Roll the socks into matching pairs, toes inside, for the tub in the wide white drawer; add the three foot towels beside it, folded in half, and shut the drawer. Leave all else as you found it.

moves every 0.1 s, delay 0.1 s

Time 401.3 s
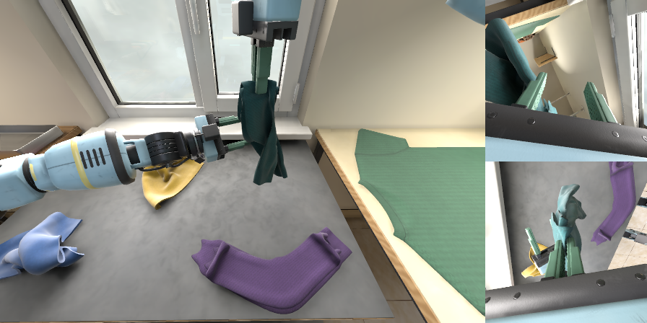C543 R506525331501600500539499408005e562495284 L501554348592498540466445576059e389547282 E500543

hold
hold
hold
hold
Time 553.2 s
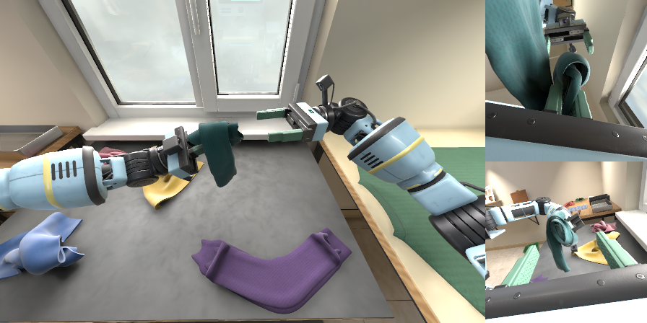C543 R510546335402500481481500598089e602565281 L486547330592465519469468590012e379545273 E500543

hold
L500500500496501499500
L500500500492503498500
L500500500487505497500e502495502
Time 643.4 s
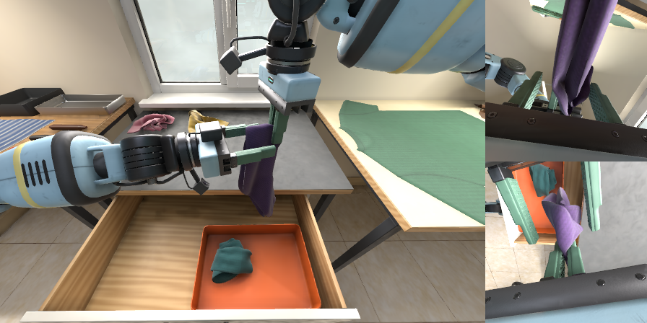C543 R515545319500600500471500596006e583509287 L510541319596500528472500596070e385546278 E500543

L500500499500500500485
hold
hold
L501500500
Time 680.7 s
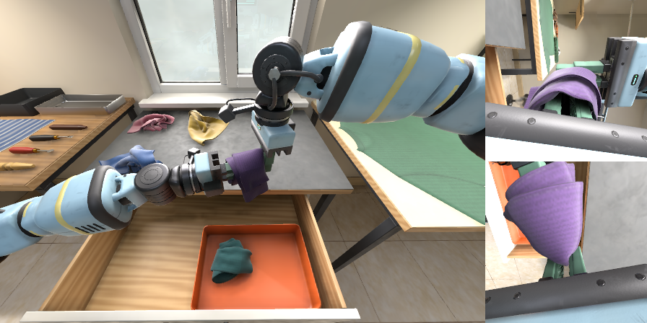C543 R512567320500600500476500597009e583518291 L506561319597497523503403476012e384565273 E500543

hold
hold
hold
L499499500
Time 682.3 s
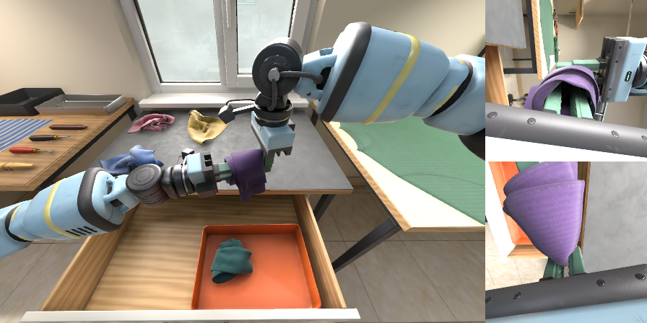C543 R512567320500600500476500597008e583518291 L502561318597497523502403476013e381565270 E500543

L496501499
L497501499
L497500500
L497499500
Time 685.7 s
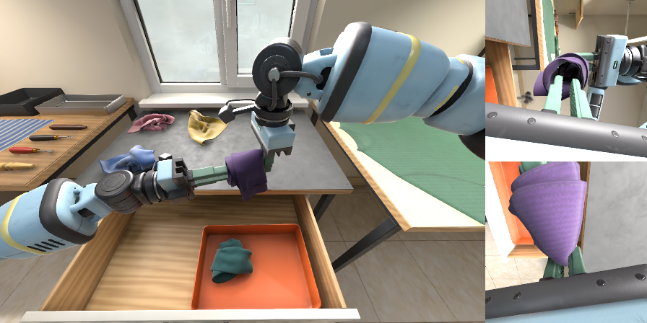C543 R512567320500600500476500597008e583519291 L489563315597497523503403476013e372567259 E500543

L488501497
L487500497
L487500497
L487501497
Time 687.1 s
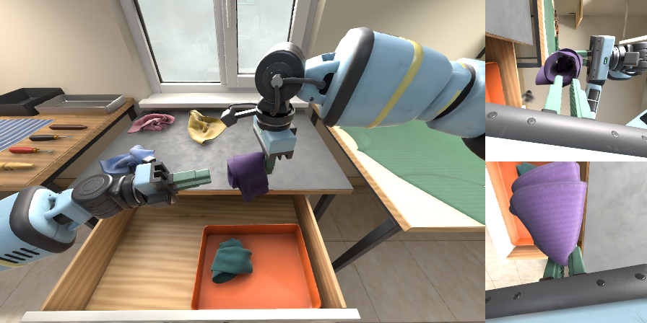C543 R513569319500600503478497598008e586519290 L479563312597497523502403476013e367566251 E500543

R512524494509506501500e519504494
R513527494509507501500
R513528494510507502500
R513528495510507502500
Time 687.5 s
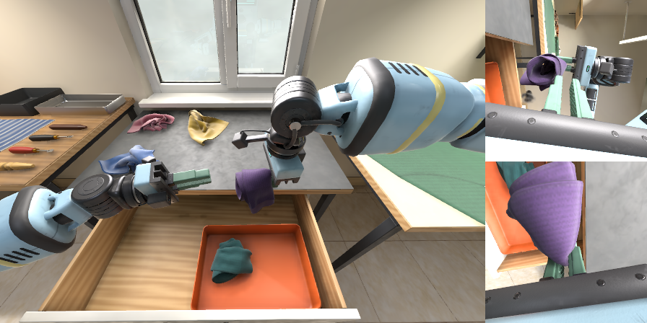C543 R518579317499599516487484598008e593522288 L479563312597497523502403476013e367566251 E500543

R513528496510508501500
R512528497510507501500
R511529497510505501500
R511529498510503501500
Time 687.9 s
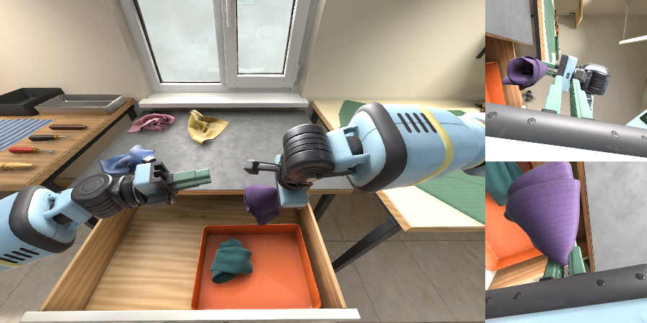C543 R524592315499595531498469595008e600528286 L479563312597497523502403476013e367566251 E500543

R512529498510501500500e508513497
R511529498510500500500e507515497
R510529499510500500500
R510530499510500500500
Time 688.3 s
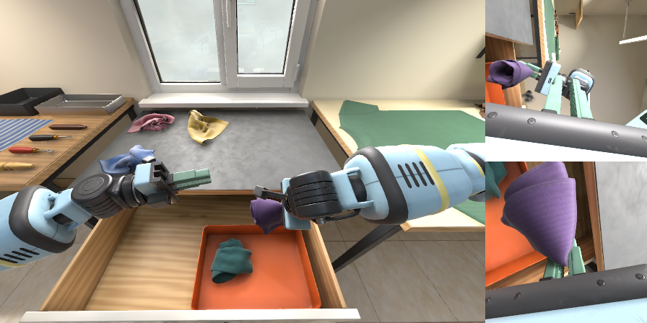C543 R529607314500589546500454589007e604537285 L479563312597497523503403476013e367566251 E500543

R508530499509500500500
R505529499508500500500
R503528499e497519500
R502526498502500500500e495514501
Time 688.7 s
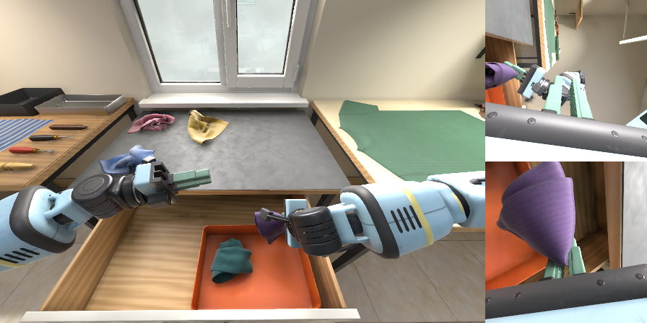C543 R532618314500583556500444583007e605545284 L479563312597497523503403476013e367566251 E500543

R501520498e497512500
R501514498
R500507499
R500502500
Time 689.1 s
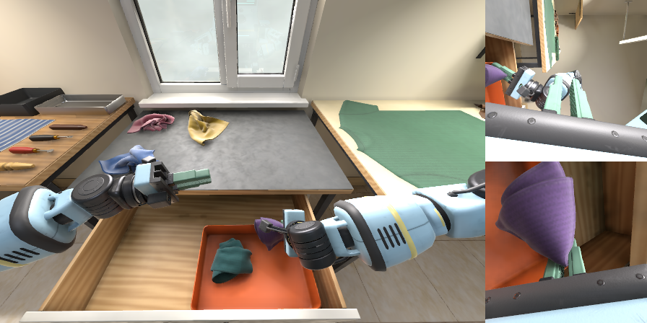C543 R533628313500582557500443582007e603551284 L479563312597497523503403476013e367566251 E500543

hold
hold
hold
hold
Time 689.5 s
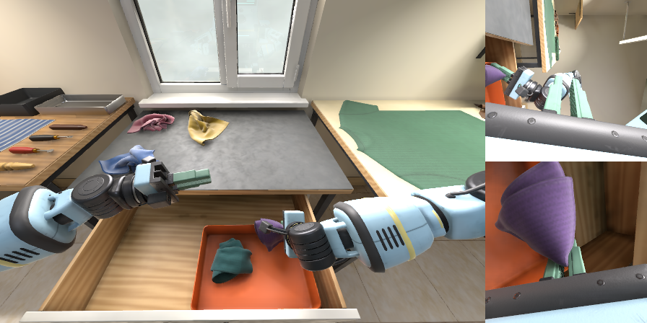C543 R533628313500582557500443582007e604551284 L479563312597497523502403476013e367566251 E500543

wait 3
R500501500
R500503499
R500504497
R500505497
R500505497
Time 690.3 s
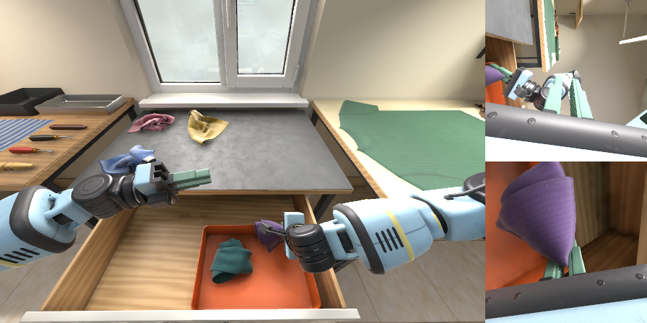C543 R533629312500582557500443582007e603552284 L479563312597497523502403476013e367566251 E500543

R500504497
R500504496
R500505496
R500505497
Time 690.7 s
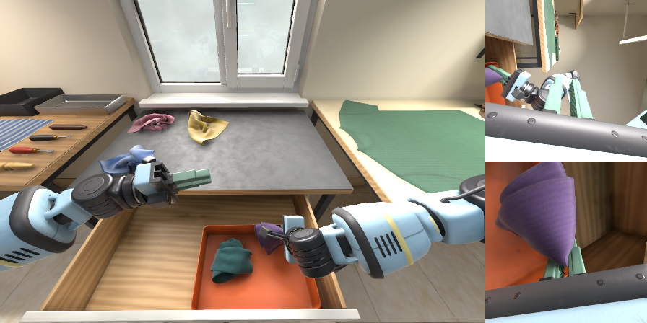C543 R533631311500582557500443582007e603554283 L479563312597497523502403476013e367566251 E500543

R500504497
R500504497
R499504496
R500504496
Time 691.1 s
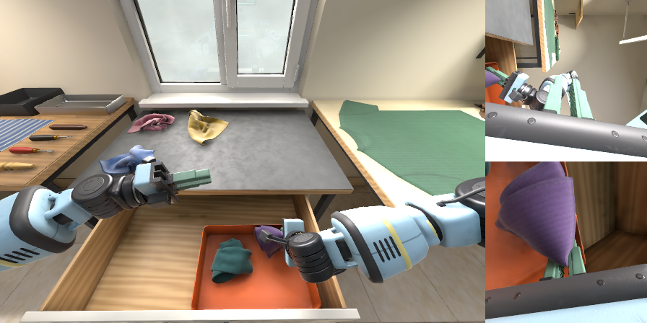C543 R533633310500582557500443582007e603555283 L479563312597497523502403476013e367566251 E500543

R500504496
R500504497
R500504497
R500504496
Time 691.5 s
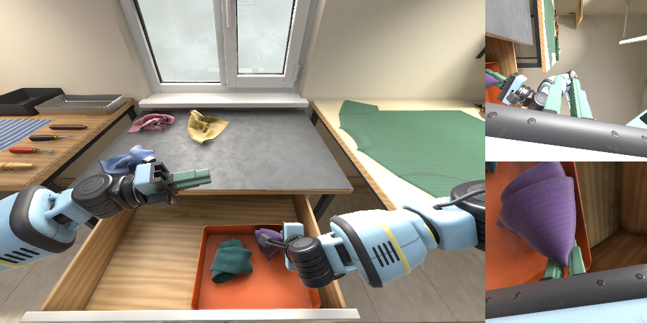C543 R533635308500582557500443582007e603557283 L479563312597497523502403476013e367566251 E500543

R500504496
R500504496
R500504496
R500504496
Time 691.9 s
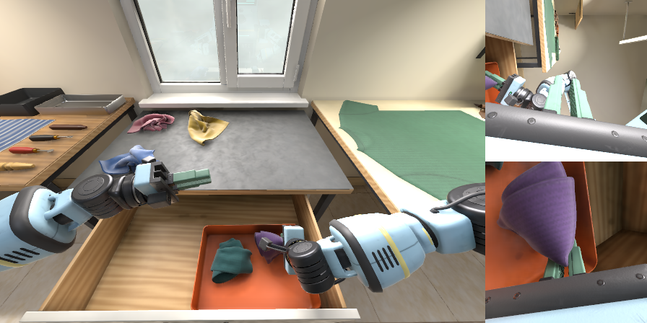C543 R533637306500582557500443582007e602559282 L479563312597497523502403476013e367566251 E500543

R500504496e496500502
R500504496e496500502
R500503496e499504499
R500503495
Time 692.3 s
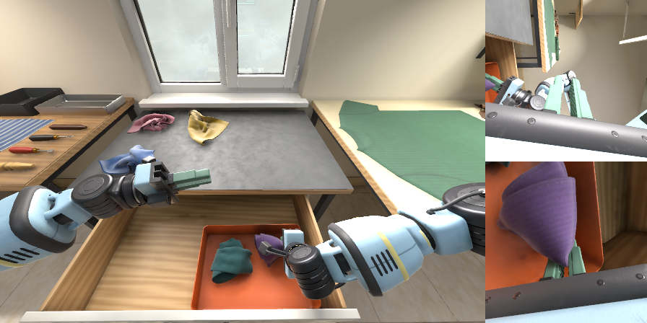C543 R533639304500582557500443582007e602560283 L479563312597497523502403476013e367566251 E500543

R500503496
R500504496
R500504495
R500503495
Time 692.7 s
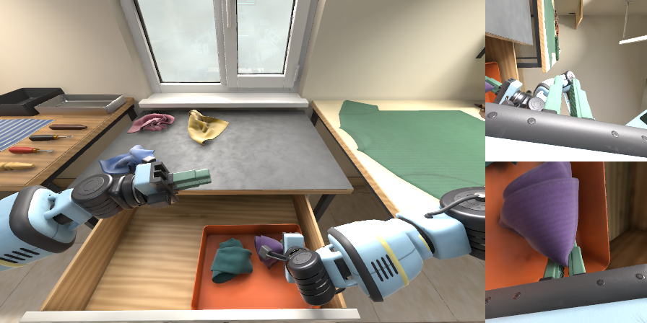C543 R533640302500582557500443582007e602561282 L479563312597497523502403476013e367566251 E500543

R500503496
R500503496
R500503495
R500503495
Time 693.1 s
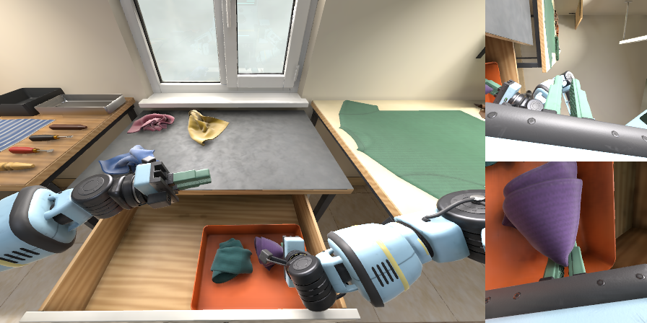C543 R533642300500582557500443582007e601563282 L479563312597497523502403476013e367566251 E500543

hold
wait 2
R500501500
R500503500
R500504500
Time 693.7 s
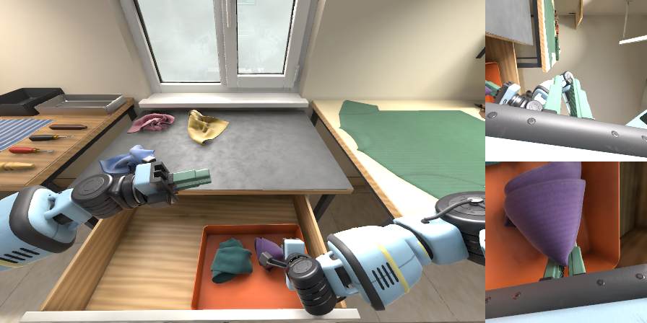C543 R533642299500582557500443582007e601564282 L479563312597497523502403476013e367566251 E500543

R500503499
R500503499e497499502
R500503499e494497504
R500502500e494498503
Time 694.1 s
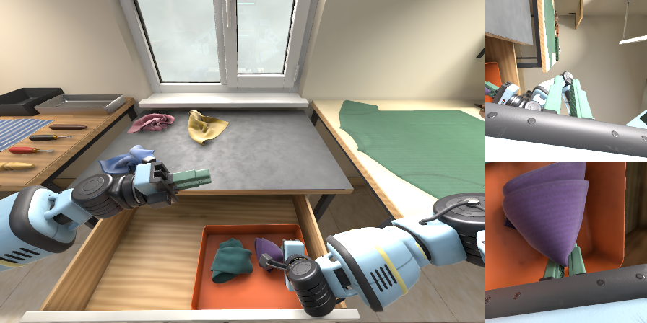C543 R533644299500582557501443582007e601564282 L479563312597497523502403476013e367566251 E500543

hold
hold
hold
R500499502500500500510
R500497504500500500520
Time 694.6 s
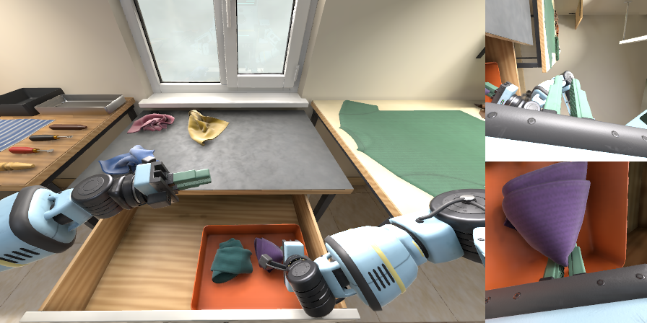C543 R533644299500582557500443582007e600563283 L479563312597497523502403476013e367566251 E500543

R500497505
R500497505501500500514
R500496506
R500496505
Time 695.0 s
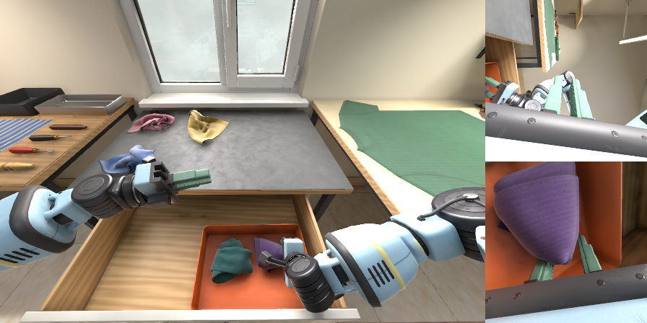C543 R533643301500582558500442582040e600562283 L479563312597497523502403476013e367566251 E500543

hold
hold
hold
R505500500
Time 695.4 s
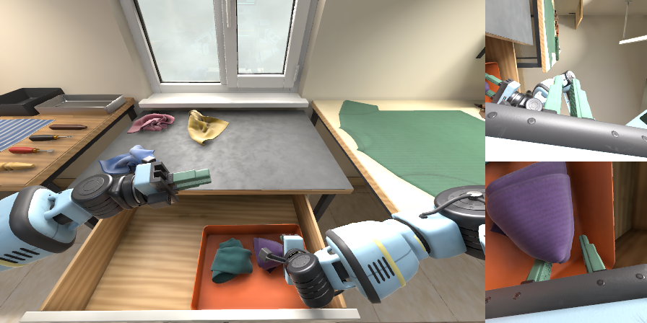C543 R533642302500581558500442581040e600561283 L479563312597497523502403476013e367566251 E500543

R509500500499500500504
R510499500
R508499500499500500505
R506498499499500500500
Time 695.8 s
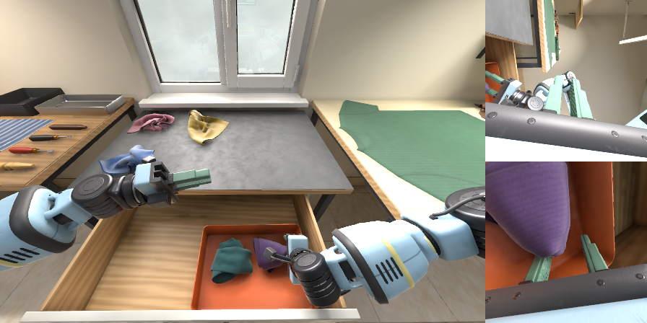C543 R536642302500582557500443582046e604560281 L479563312597497523502403476013e367566251 E500543

R504497499498500500500
R502496499497500500500
R501494499496500500500
R501492498496500499500
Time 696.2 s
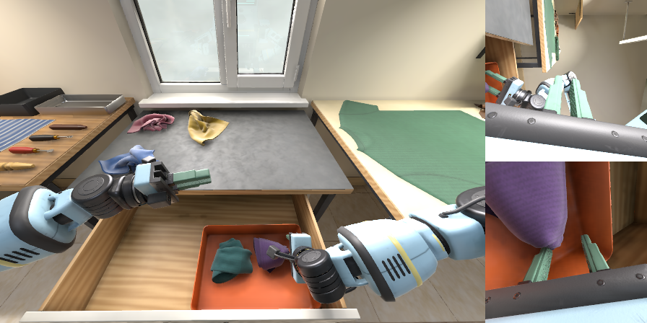C543 R538640302500584554500446584046e605558281 L479563312597497523502403476013e367566251 E500543

R501491498496500499504
R501490498496500500500
R500488497496500500500e502487502
R499483500496500500500e501483503
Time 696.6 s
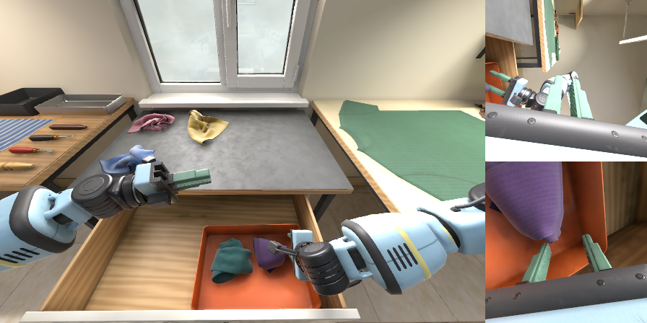C543 R538636301500587549500451587050e607554281 L479563312597497523502403476013e367566251 E500543

R497479502496500500503
R496477503497500500500
R496477502497500500500
R496477503497500500500
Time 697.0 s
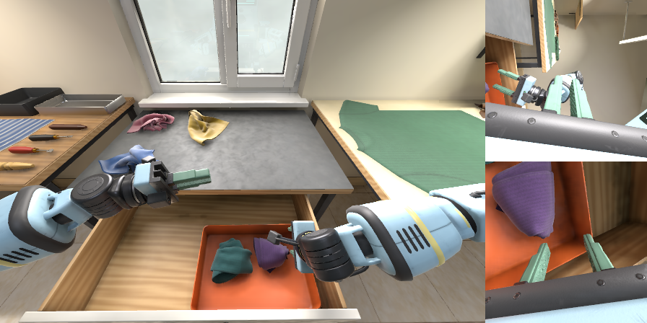C543 R537625301500590544500456590053e608545282 L479563312597497523502403476013e367566251 E500543

R497477503497500500503
R497477503496500500500e498480501
R497477503496500500500
R496477503497500500500
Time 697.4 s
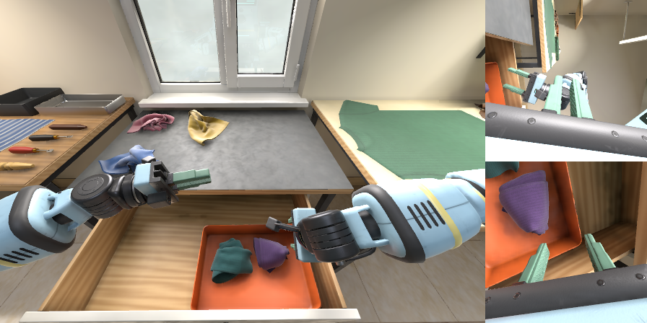C543 R535615303500592539500461592056e608537282 L479563312597497523502403476013e367566251 E500543

R496477503497501500504
R496477503497500500500
R497478503497500500500
R498486502
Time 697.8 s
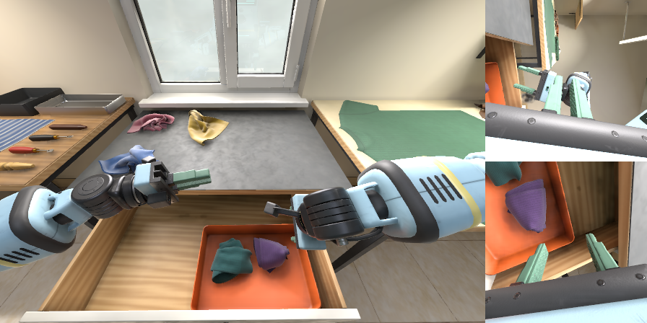C543 R534606304500594535500465594060e608533282 L479563312597497523502403476013e367566251 E500543

hold
R500500500
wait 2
R500499500499500502500 L498500501502500501500
R501497501499501503500 L496501502505500503500
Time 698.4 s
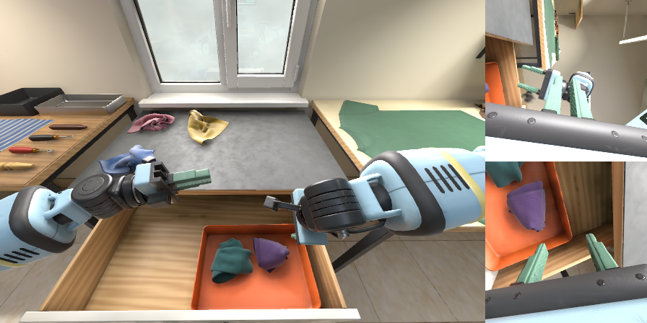C543 R534604304500594534500466594060e608531282 L479563312597497523502403476013e367566251 E500543

R502495502499502505500 L495501503508500505500
R501493503499502507500 L494502503511500506503
R502492503499502509500e516498487 L492501504513501507500
R502491503499502509500 L491501505513501508500
